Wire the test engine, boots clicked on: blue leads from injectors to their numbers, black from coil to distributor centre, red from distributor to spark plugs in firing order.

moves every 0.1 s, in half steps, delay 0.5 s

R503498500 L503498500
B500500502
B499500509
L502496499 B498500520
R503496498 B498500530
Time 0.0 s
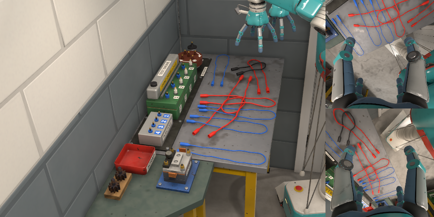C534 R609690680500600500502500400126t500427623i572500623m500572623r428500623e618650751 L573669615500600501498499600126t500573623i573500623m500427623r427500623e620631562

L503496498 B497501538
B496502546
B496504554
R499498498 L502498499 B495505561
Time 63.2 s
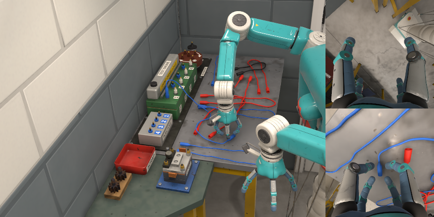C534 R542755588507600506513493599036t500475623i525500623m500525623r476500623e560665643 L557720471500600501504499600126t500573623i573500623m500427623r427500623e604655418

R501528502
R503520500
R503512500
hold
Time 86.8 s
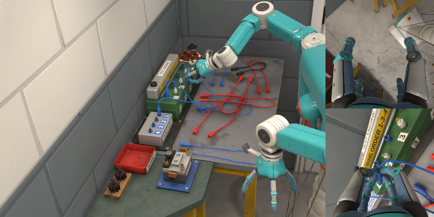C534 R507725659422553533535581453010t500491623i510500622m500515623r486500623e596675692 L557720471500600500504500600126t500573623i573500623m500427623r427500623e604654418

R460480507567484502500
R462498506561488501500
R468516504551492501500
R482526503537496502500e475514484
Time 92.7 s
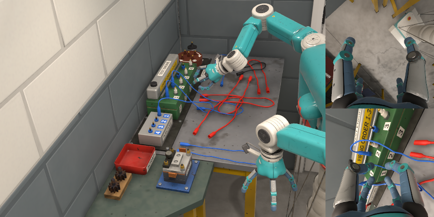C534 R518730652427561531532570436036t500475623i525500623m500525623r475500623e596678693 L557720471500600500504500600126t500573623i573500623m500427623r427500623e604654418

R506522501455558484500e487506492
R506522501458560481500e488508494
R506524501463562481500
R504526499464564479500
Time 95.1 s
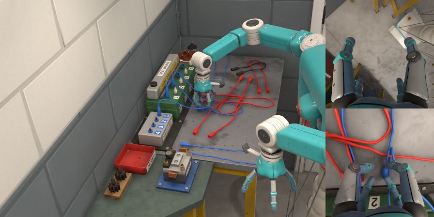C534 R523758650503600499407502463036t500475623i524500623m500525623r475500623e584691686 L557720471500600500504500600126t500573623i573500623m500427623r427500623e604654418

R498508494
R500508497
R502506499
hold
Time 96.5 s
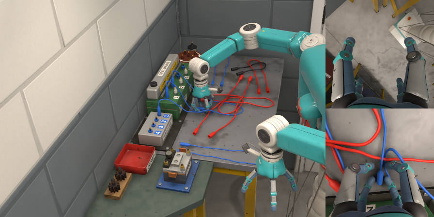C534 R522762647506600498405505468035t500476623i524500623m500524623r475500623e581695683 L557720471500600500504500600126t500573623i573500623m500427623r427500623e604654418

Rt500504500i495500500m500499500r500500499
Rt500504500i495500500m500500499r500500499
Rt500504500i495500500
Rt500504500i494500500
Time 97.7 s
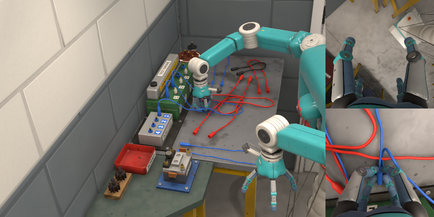C534 R522762646507600498404506473013t500489623i510500623m500515622r483500623e580693682 L557720471500600500504500600126t500573623i573500623m500427623r427500623e604654418

R502466499
R499440498500496503500
R498418497501490504500
R492414493504472512500
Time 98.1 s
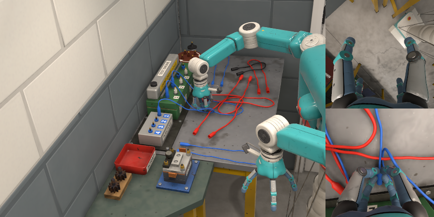C534 R522762646507600498404506473009t500491621i509500622m500514622r485500622e580693682 L557720471500600500504500600126t500573623i573500623m500427623r427500623e604654418

R485420486506456518500
R479430483508446524500
R475440481511442524500
R474448479517440525500
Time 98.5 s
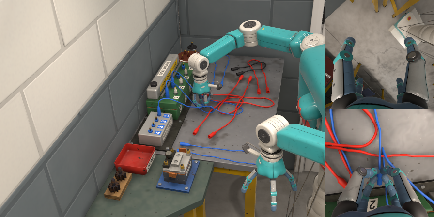C534 R522755646506600498404505472009t500491621i509500622m500514622r485500622e581690683 L557720471500600500504500600126t500573623i573500623m500427623r427500623e604654418

R473454478521438524500
R473458478523438523500
R473460478525438523500e493478490
R473466478530440523500
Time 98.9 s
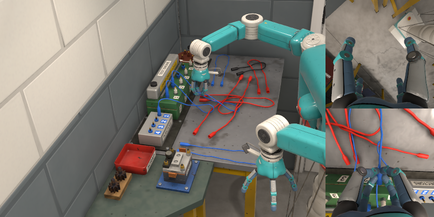C534 R518738644493600502416496445009t500491621i509500622m500514622r485500622e582683684 L557720471500600500504500600126t500573623i573500623m500427623r427500623e604654418

R473468478534440522500
R472472476537442519500
R470472477540444520500
R469474476543446517500
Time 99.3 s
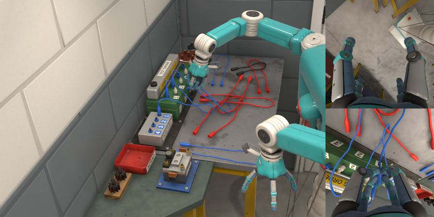C534 R512728639473596509451494413009t500491621i509500622m500514622r485500622e581679682 L557720471500600500504500600126t500573623i573500623m500427623r427500623e604654418

R469478476546448518500
R469482476551450517500
R466484475552452516500
R465486474554454514500
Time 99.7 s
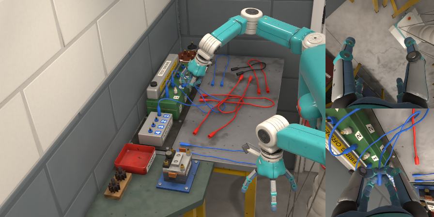C534 R505721635453587515493514401009t500491621i509500622m500514622r485500622e579676680 L557720471500600500504500600126t500573623i573500623m500427623r427500623e604654418

R465488474556458515500e478490471
R465492474560462512500e475488464
R462496473561464511500
R460504470562468513500
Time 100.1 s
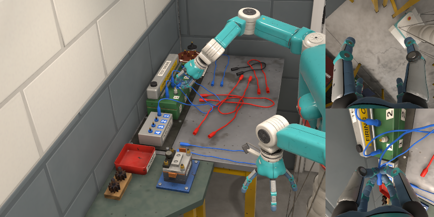C534 R497717630435573521527548416009t500491621i509500622m500514622r485500622e575674676 L557720471500600500504500600126t500573623i573500623m500427623r427500623e604654418

R460508470562472513500
R463516471563474510500
R461524472563478510500
R462534473564482512500
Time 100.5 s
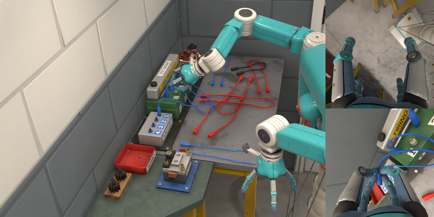C534 R489714624421555526541580456009t500491621i509500622m500514622r485500622e571672670 L557720471500600500504500600126t500573623i573500623m500427623r427500623e604654418

R467544477563486510500
R475552481556490508500
R485556486545492506500
R492546493531496504500
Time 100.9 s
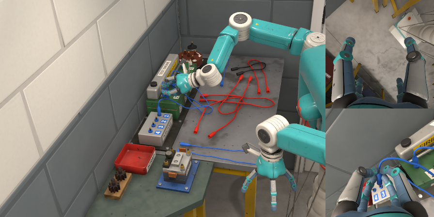C534 R480716618411535529539592507009t500491621i509500622m500514622r485500622e564673660 L557720471500600500504500600126t500573623i573500623m500427623r427500623e605654418

R496530498520498503500
R500514500
hold
hold
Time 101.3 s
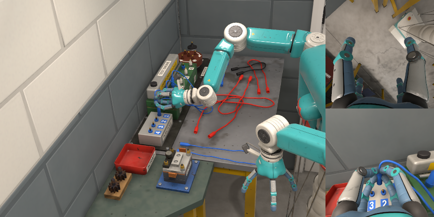C534 R472725613406515530529580552009t500491621i509500622m500514622r485500622e558680647 L557720471500600500504500600126t500573623i573500623m500427623r427500623e605654418

R503504500
R504510502500500503500
R504516502
R501518502
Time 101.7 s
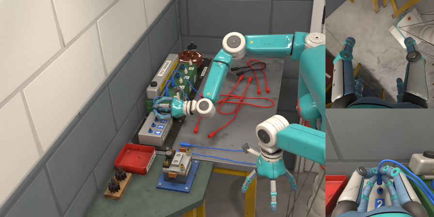C534 R470733612405508530526571566009t500491621i509500622m500513622r485500622e557686642 L557720471500600500504500600126t500573623i573500623m500427623r427500623e604654418

R500514500
R502512499
R503514500e500506493
R503518500
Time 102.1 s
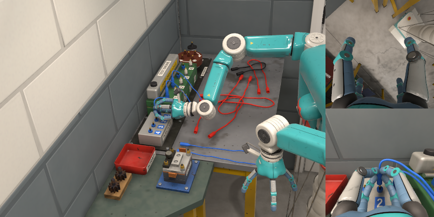C534 R471735612405507530526571565009t500491621i509500622m500513622r485500622e557687642 L557720471500600500504500600126t500573623i573500623m500427623r427500623e604654418

R503516500
hold
hold
R503520500
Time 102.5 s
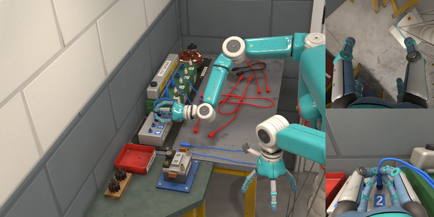C534 R471738612405506530525571565009t500491621i509500622m500513622r485500622e556690641 L557720471500600500504500600126t500573623i573500623m500427623r427500623e604654418

R503530500
R503538500499500496500
R503540500
R504542499500500497500
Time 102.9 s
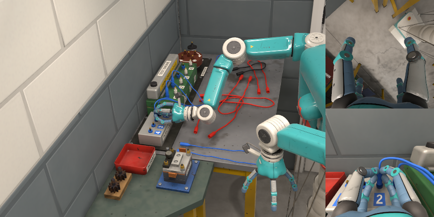C534 R471739612405505530525571565009t500491621i509500622m500513622r485500622e556691640 L557720471500600500504500600126t500573623i573500623m500427623r427500623e604654418

R504538499500500500500
R503520500499498496500
R501500502499498488500
R501492502
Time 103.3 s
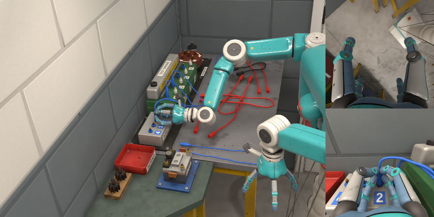C534 R471741612405504531524572565009t500491622i509500623m500513622r486500622e556693640 L558720471500600501504499600126t500573623i573500623m500427623r427500623e604654418

R501490502
R501490502
hold
hold
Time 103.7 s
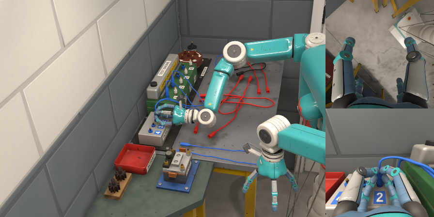C534 R471741612405502530522572566009t500491622i509500623m500514622r486500622e556695639 L557720471500600500504500600126t500573623i573500623m500427623r427500623e604654418

Rt500515490i475500481m500474483r526500483
R503494500t500503496i490500491m500488492r513500492
R503492500t500489500i509500499m500505499r496500499
R506490498t500484502i516500501m500511501r490500501
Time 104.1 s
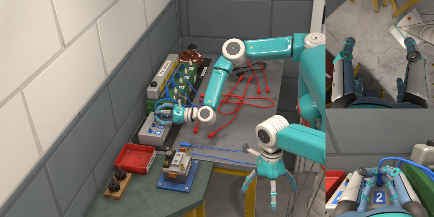C534 R471740612405505530525571566009t500491621i509500622m500514622r485500622e556692640 L557720471500600500504500600126t500573623i573500623m500427623r427500623e604654418

R516488495t500483503i518500502m500512502r490500501
R528490491497500500500t500491502i512500502r492500501
R545482486489500498500t500498501i505500501m500504501r497500501
R557476482478502497500t500501500i501500500
R554478479458506494500m500499500r501500500
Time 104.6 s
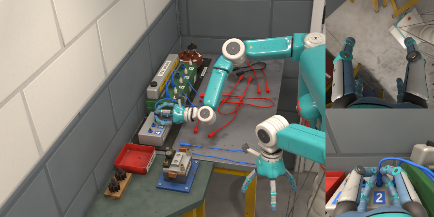C534 R471740612405505530525571566016t500486621i511500621m500516621r482500622e556692640 L557720471500600500504500600126t500573623i573500623m500427623r427500623e604654418

R542484476441508492500i499500500e508490527
R533490477433512491500e507500522
R527492477430516490500e508508524
R525496476430520490500e506516518
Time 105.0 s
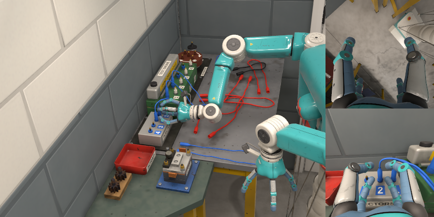C534 R478737609405507530525575561037t500474623i525500623m500525623r474500623e557689643 L557720471500600500504500600126t500573623i573500623m500427623r427500623e604654418

R521496479430524490500
R519496478432528489500
R517496479434532490500
R517500479436536488500
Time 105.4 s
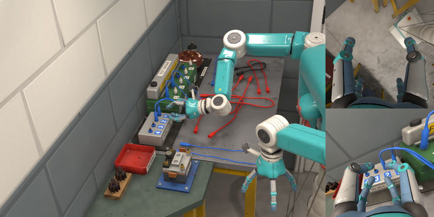C534 R487734604408526530533592521036t500475623i525500623m500525623r475500623e558687648 L557720471500600500504500600126t500573623i573500623m500427623r427500623e604654418

R516500478438538487500
R514500479440540488500
R514502479442544486500
R514504479446548486500
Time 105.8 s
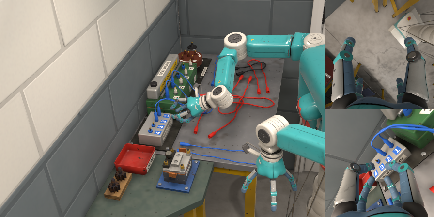C534 R491735600416548527539586466036t500475623i525500623m500525623r475500623e559691652 L557720471500600500504500600126t500573623i573500623m500427623r427500623e604654418

R513506480448550484500
R511508482451552485500
R511510482454556482500
R511510482457558480500
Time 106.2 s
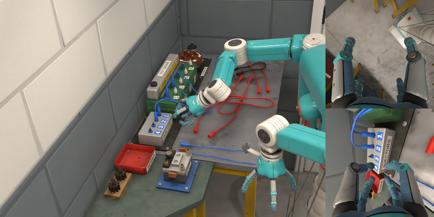C534 R495736595429567522528556422036t500475623i525500623m500525623r475500623e560697651 L557720471500600500504500600126t500573623i573500623m500427623r427500623e604654418

R509514483460560480500e498518471
R508518484463562481500
R509520486467562480500
R508524487471562479500
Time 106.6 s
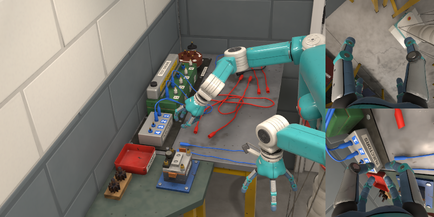C534 R498738591446583517497519402036t500475623i525500623m500525623r475500623e559703646 L557720471500600500504500600126t500573623i573500623m500427623r427500623e604654418

R506528488476562478500
R503532490480558477500
R502532493484550479500
R500526497489536486500
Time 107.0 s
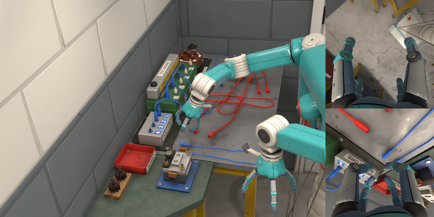C534 R500743587467594510454493411036t500475623i525500623m500525623r475500623e559708639 L557720471500600500504500600126t500573623i573500623m500427623r427500623e604654418

R500518500494522492500
R500508500498510497500
hold
hold
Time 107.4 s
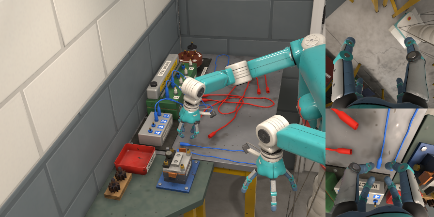C534 R501750584487599504419492442036t500475623i525500623m500525623r475500623e559712632 L557720471500600500504500600126t500573623i573500623m500427623r427500623e604654418

R503496500
hold
R503500500
R501514502
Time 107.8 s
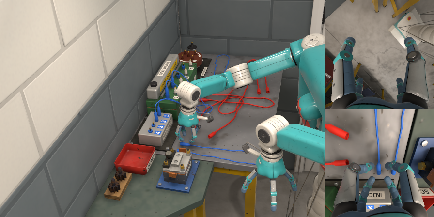C534 R501754584493600501411494455036t500475623i525500623m500525623r475500623e560714629 L557720471500600500504500600126t500573623i573500623m500427623r427500623e604654418

R501530504502502499500
R502536503
R501532502
R501522502
R500512500
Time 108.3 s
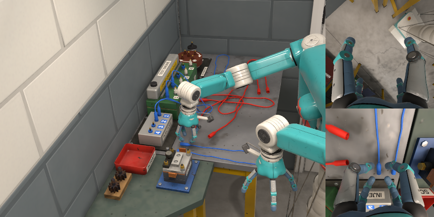C534 R501754584493600502411494454036t500475623i525500623m500525623r475500623e560714629 L557720471500600500504500600126t500573623i573500623m500427623r427500623e604654418

R502504499
hold
hold
R501502502t500504500i497500500m500495500r504500500
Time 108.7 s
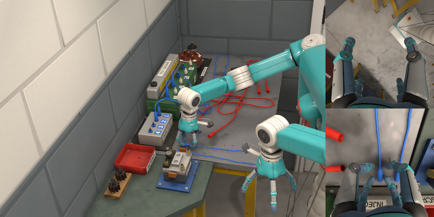C534 R501761585493600502411495455036t500475623i525500623m500525623r475500623e561717628 L557720471500600500504500600126t500573623i573500623m500427623r427500623e604654418

Ri496500500r505500500
Rt500505500i496500500m500494500r505500500
Rt500504500i496500500m500494500r505500500
Rt500504501i496500501m500494500r505500500
R500502500501500502500t500504501i496500501m500494500r505500500
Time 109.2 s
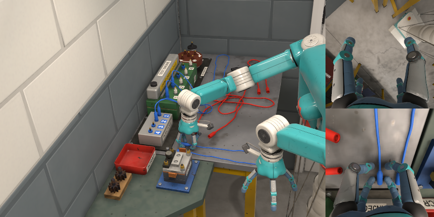C534 R501763584493600502411495455035t500475623i524500623m500524623r475500623e561718628 L557720471500600500504500600126t500573623i573500623m500427623r427500623e604654418

Rt500504500i496500500m500499499r501500499
Rt500506500i495500500r500500499
Rt500505500i495500500m500500499
Rt500505500i495500500
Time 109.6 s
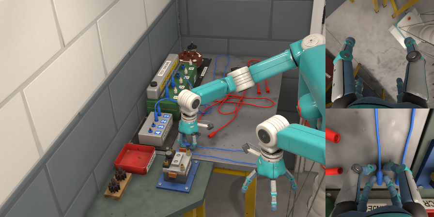C534 R501763584493600502411495455023t500481623i520500623m500518624r481500623e561718628 L557720471500600500504500600126t500573623i573500623m500427623r427500623e604654418

Ri495500500
R500502503t500504498i494500497m500493497r506500498
Rt500513493i482500489m500481490r519500491
Rt500520487i472500480m500471482r529500483
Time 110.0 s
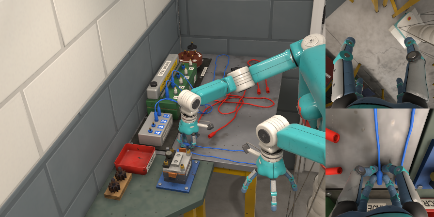C534 R501763584493600503411495455017t500487623i515500623m500517623r481500623e561718628 L557720471500600500504500600126t500573623i573500623m500427623r427500623e604654418

Rt500521485i470500477m500469479r530500480
Ri471500478
R501498502m500471480
R501486502500498500500
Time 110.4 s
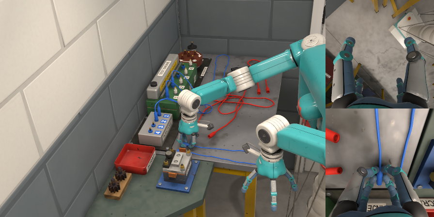C534 R501763584493600502411495455013t500489623i512500623m500516623r482500623e561718628 L557720471500600500504500600126t500573623i573500623m500427623r427500623e604654418

R501470502501494502500
R497454502507480510500
R492446503514462515500
R488446507521448517500
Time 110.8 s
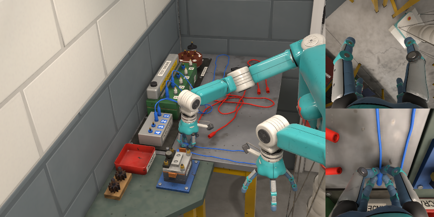C534 R501763584493600503411495455009t500491622i510500622m500514622r485500622e561718628 L557720471500600500504500600126t500573623i573500623m500427623r427500623e604654418

R484450509526440521500
R483456511530436520500
R483460511533436517500
R480464510538438517500
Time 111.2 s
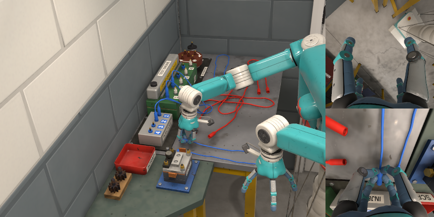C534 R500757585488599505417493445009t500492622i510500622m500514622r486500622e560716629 L557720471500600500504500600126t500573623i573500623m500427623r427500623e604654418

R482468509542440516500
R483470511545440513500
R481470512548442511500
R481472512552446508500e494458509
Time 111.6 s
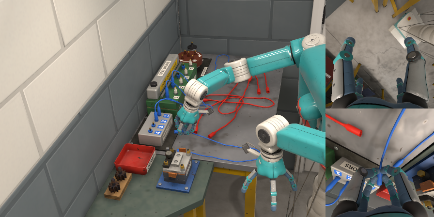C534 R496747587469594516450498413009t500492622i510500622m500514622r485500622e559710633 L557720471500600500504500600126t500573623i573500623m500427623r427500623e604654418

R480472510554448509500
R478474511558450506500
R480476513559454505500
R480476513561456504500
